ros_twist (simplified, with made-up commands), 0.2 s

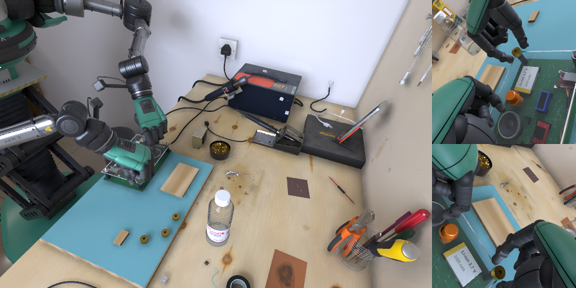R 599 -60 63, 0 -1 -100, 84 54 0, 7, tips 4 29 126, 26 60 126, 6 44 74, -10 41 65, -22 39 59. L 540 61 61, 1 0 -100, -82 57 -1, 32, tips 15 -14 124, 15 -79 125, 6 -43 74, -10 -40 66, -22 -39 60. Base. Camera 926 -400 558, -27 72 -64, 91 41 7

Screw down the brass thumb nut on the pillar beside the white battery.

right_twist: {linear: {x: 0.000, y: 0.000, z: 0.000}, angular: {x: 0.00, y: 0.00, z: 0.00}}
right_gripper: {position: 0.000}
right_thumb: {thumb_x: 0.016, thumb_y: 0.022, thumb_z: 0.002}
right_index: {index_x: -0.008, index_y: -0.021, index_z: -0.003}
right_middle: {middle_x: 0.000, middle_y: 0.000, middle_z: 0.000}
right_ring: {ring_x: 0.000, ring_y: 0.000, ring_z: 0.000}
right_little: {little_x: 0.000, little_y: 0.000, little_z: 0.000}
left_twist: {linear: {x: 0.000, y: 0.000, z: 0.000}, angular: {x: 0.00, y: 0.00, z: 0.00}}
left_gripper: {position: 0.032}
left_thumb: {thumb_x: 0.000, thumb_y: 0.000, thumb_z: 0.000}
left_index: {index_x: 0.000, index_y: 0.000, index_z: 0.000}
left_middle: {middle_x: 0.000, middle_y: 0.000, middle_z: 0.000}
left_ring: {ring_x: 0.000, ring_y: 0.000, ring_z: 0.000}
left_little: {little_x: 0.000, little_y: 0.000, little_z: 0.000}
cmd_vel: {linear: {x: 0.000, y: 0.000}, angular: {z: 0.00}}
